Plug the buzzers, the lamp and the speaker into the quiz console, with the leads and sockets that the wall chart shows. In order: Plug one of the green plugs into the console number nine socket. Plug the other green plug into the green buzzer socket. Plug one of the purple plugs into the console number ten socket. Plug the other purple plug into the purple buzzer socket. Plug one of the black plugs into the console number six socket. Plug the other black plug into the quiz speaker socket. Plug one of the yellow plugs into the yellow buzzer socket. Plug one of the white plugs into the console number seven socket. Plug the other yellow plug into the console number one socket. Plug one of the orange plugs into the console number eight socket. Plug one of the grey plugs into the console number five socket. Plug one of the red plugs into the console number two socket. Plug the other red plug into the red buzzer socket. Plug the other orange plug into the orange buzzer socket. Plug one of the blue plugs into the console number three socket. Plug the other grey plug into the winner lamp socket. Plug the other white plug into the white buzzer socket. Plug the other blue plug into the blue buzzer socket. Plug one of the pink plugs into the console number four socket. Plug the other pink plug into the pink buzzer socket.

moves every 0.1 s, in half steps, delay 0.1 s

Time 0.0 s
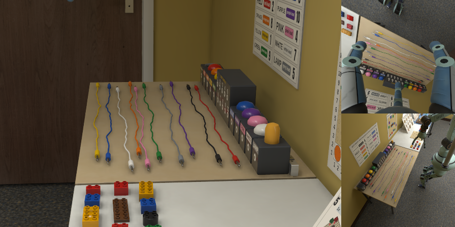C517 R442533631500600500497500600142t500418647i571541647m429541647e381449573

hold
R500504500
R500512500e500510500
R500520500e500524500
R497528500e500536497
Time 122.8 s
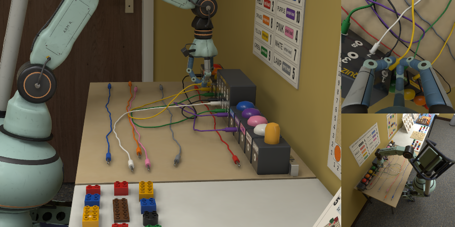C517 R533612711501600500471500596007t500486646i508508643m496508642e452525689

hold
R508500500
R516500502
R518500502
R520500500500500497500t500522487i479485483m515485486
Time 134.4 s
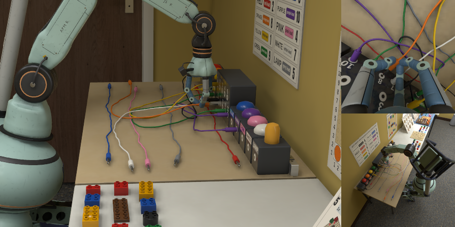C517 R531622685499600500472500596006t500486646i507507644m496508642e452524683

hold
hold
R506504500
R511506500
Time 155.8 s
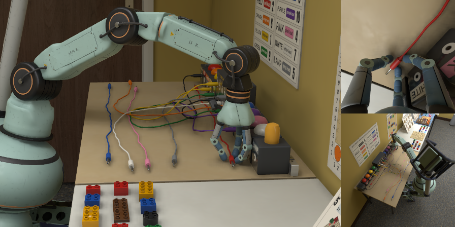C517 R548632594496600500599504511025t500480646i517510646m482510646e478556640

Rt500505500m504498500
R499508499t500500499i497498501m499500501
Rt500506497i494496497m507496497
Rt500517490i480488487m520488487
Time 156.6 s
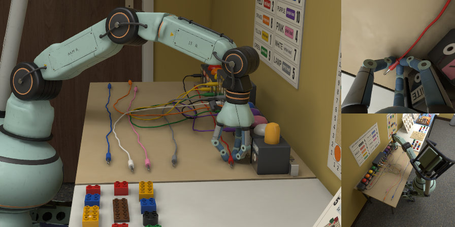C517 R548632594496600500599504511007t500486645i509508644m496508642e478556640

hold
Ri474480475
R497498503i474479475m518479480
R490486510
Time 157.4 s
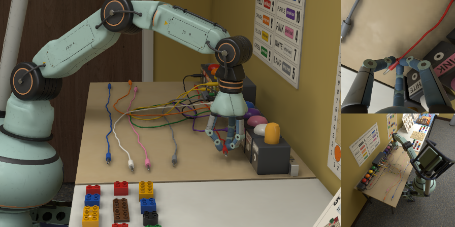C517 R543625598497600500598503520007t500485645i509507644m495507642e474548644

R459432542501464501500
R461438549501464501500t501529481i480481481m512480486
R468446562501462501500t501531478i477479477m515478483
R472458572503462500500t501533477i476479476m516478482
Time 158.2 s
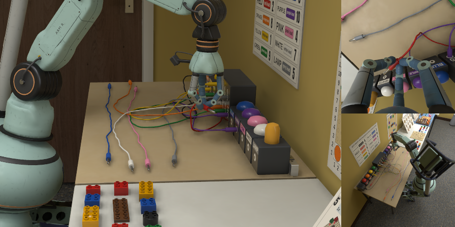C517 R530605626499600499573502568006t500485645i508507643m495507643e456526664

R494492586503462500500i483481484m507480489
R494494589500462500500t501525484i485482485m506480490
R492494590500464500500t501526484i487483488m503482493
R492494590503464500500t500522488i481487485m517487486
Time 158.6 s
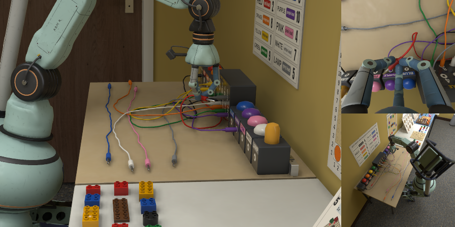C517 R528604645499600499551501586007t500485646i508506643m495506643e450522672

R492494588503464500500t500523487i479486483m518486484
R492494588501462499500t500526485i476484480m521484481
R492492588501462499500t500525485i477484481m520484482
R491492586500464500500t500523487i480485483m518486484
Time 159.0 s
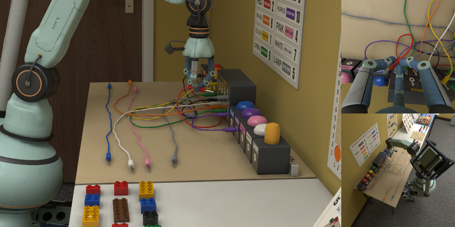C517 R526603664500600499525501597007t500486646i508508643m495507643e444519678

R494496586500464500500t500522488i481486485m517486486
R497500589503462500500t500521488m516486486
R502506586503462500500t500523487i479485483m517485484
R510518582501464499500t500522487i480485484m516486485
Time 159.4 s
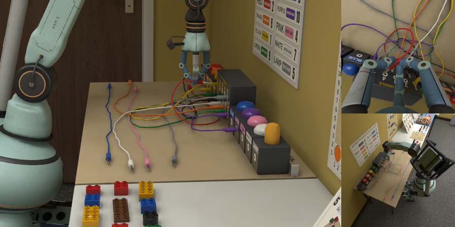C517 R525602683500600500497501600007t500486646i508508644m495507643e441518682

R517528575501466499500t500524486i478484482m519484483
R520532558501472499500t500523487i480485483m517485485
R517530541500480500500t500525484i477483479m520484481
R515524527t500525485i477484481m519484482
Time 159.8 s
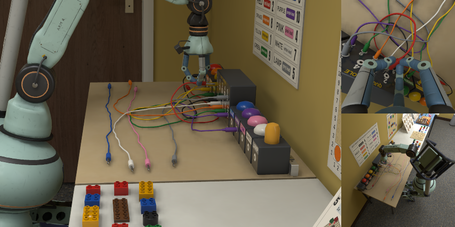C517 R529608697501600500474501597007t500486646i508508644m495507643e445520685

R511516517t500521488i481486485m516486486
R504506504501500499500
hold
hold
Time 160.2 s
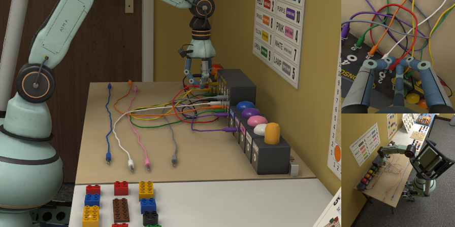C517 R530611700501600500472501596007t500486646i508508644m495507643e448522686

hold
hold
R504504502502496496500
R510508502502492493500
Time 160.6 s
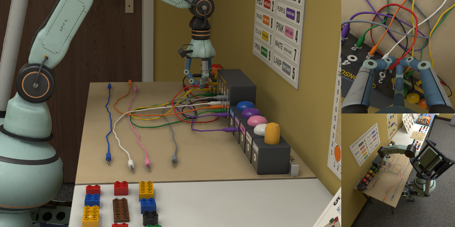C517 R530611700502600500472501596007t500486646i508508644m495507643e448522686

R514506500
R517502500
hold
R503500500
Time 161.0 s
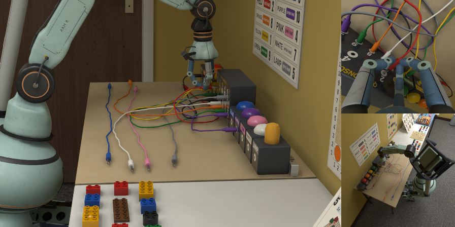C517 R534612701505600501469501595007t500486646i508508644m495507643e449523686

hold
hold
R508500500
R516500502
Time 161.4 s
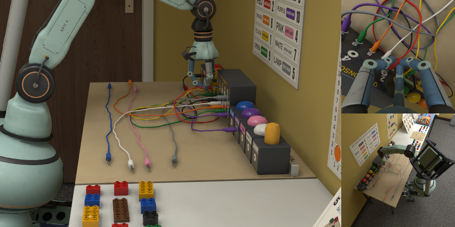C517 R534612701505600501469501595007t500486646i508508644m495507643e449523686

R520500503
R520500503500500497500t500523487i479484483m517485485
R520500500500500492500t500525484i476483479m520483481
R517500500502500484500t500528482i473481475m522482478
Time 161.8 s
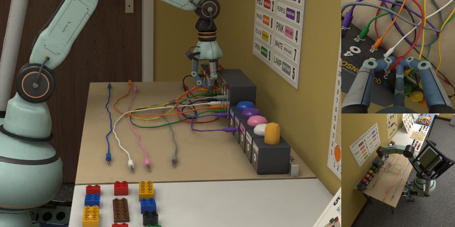C517 R537612701506600501469501595007t500486646i508508644m496508642e452524687

R518500502502500476500t500529481i471480473m523481477
R520500503503500472500m522480477
R520500503502500476500
R520500503502500482500
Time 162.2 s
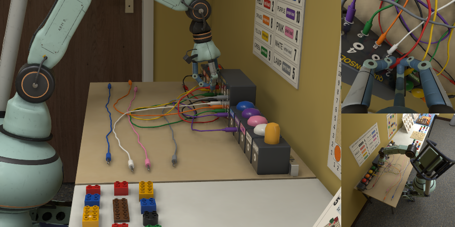C517 R539612701521598502469505595007t500486645i508508644m497508642e447521686

R510500502i472480474m522480476
R500500500
R500500500
hold
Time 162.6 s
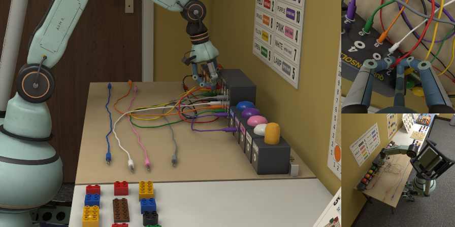C517 R540612701527596503470506595007t500486645i508508643m497508642e444520686

hold
R500500500500498497500t500523486i477483481m519485482
R499500501500498494500t500496499i502498499m494500500
R497500503502500493500t500468503i536517505m461519506
R496500501500500492500t500453502i543521505m449526505
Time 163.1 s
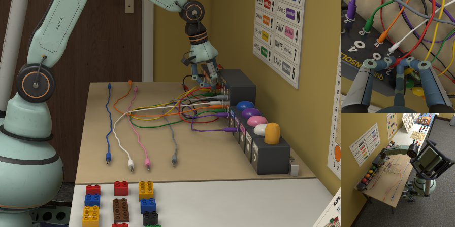C517 R540612701529596503469506595009t500484645i509508643m495508642e443519686

R494502503500500492500t500455501i551526501m455522504
R497498506502500490500i527515498m457520497
R497488508t500490498i511507497m456520494
R494474511500500497500i501501499m452521491
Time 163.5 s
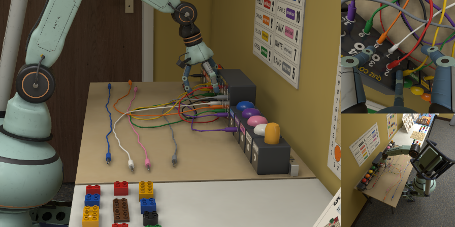C517 R537612701535594504469508595095t500436647i557532647m469521648e439517685

R491470520496492501500m452521489
R487472527494486506500m459516487
R485478536493480507500m464511488
R482490545491476508500m492499498
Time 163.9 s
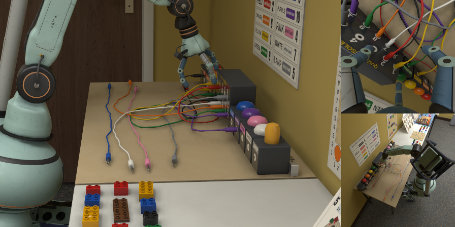C517 R534606705534594504461510592128t500435647i556533646m426543640e434516685

R482498551490474510500m517490507
R483506552490472510500m522488509
R486512552491472508500m519491507
R486512552493472507500
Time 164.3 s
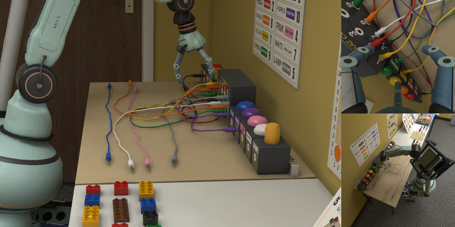C517 R530606716527596502443514581120t500435646i556533646m436536644e436517686

R488512551493472507500
R488512551494472508500
R486514552494472508500
R488514553494470508500m501500500
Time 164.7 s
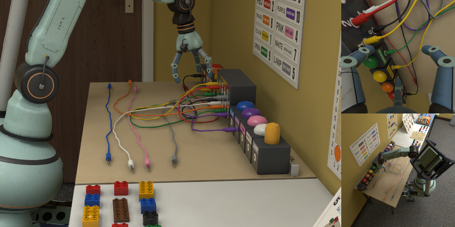C517 R527609727521598502427514566115t500435647i556533646m443533647e440519690

R489512552494470508500
R488512551494472508500
R488514551496472510500
R488514551497472508500
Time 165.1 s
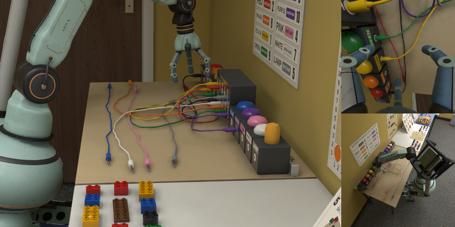C517 R524611738515599501413512548115t500435647i556533646m444533647e444522694

R488514551497472508500
R488512551497470508500
R489512552497470508500
R488512551497472508500
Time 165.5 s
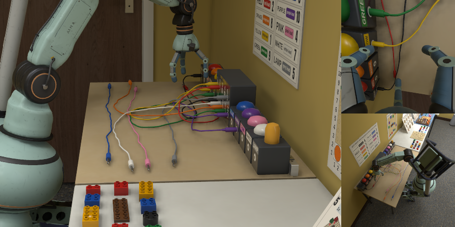C517 R521614749508600501404508527115t500435647i556533646m444533647e448526700

R488514551498472510500
R488514551500472508500
R489514552500470508500
R489512549500472508500
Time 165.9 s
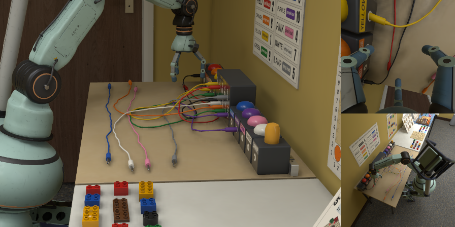C517 R518617761501600500400501506115t500435646i556533646m444533647e453531706

R489512544500476508500
R491510537500480506500
R495506527501484504500
R497504517500490503500
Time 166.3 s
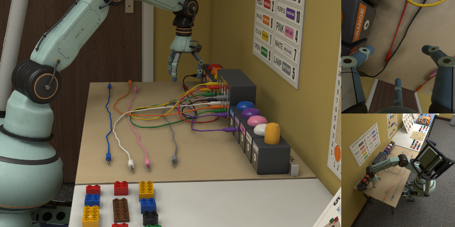C517 R516619769497600499401497490115t500435646i556533646m444533647e456536712

hold
hold
hold
R506492500
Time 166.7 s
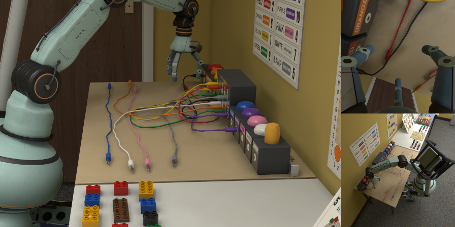C517 R516620771496600499401496485115t500435646i556533646m444533647e457538714

R513484502
R517478503
R520476503
R517478503
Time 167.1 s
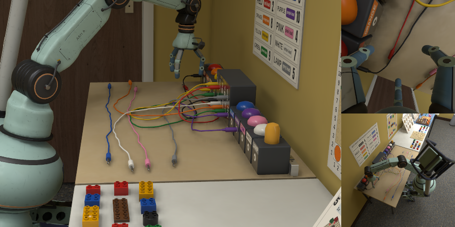C517 R518616771496600499401495485115t500435646i556533646m444533647e458539714

R511486503
R504494502
hold
hold
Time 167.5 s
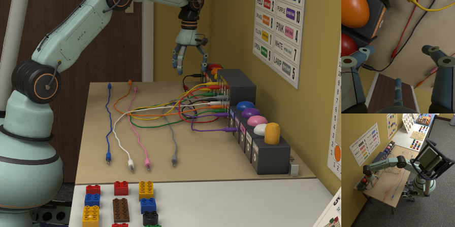C517 R520613772496600499401496485115t500435646i556533646m444533647e459541715

Rt500512500i489494500m510494500
R501502501501498499500
R501504501501496499500i489494500m510494500
R500504503t500505500i489494500m510494500
R500506503500496500500t500503500i490494500m510494500
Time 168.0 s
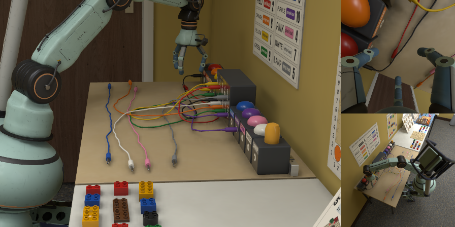C517 R521614772496600500401496484093t500446647i547527646m453527647e459540715

R501506504500494497500t500504500i490494500m510494500
R501506504500494497500t500506500i490494500m510494500
R500506503500496497500t500511500i490494500m510494500
R500506503501496499500t500512500i490494500m511494500
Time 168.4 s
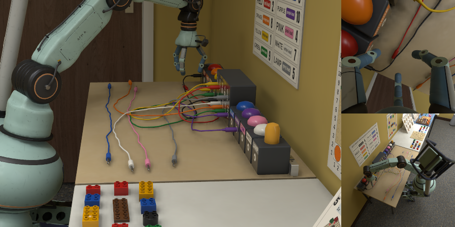C517 R521615773497600500402497480073t500450647i535521647m464521647e459541715

R500504503501494499500t500512500i490494500m511494500
R500506503t500512500i491495500m510494500
R500508503500496497500t500512500i496497500m505497500
R500508503500494497500t500512500i496498500m504498500
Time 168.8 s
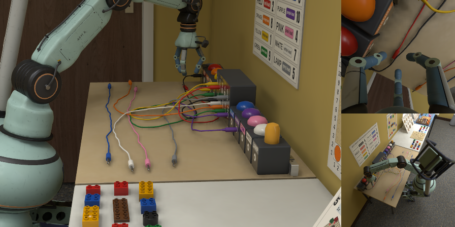C517 R521616773498600500403499477048t500463647i525515647m474515647e459541715

R500506503500494497500t500507498i489494496m511494496
R501506504500496497500t500504500i498499500m502499500
R501504504501496499500t500509497i489494495m511494495
R500506503500494500500t500517493i483490490m518490490
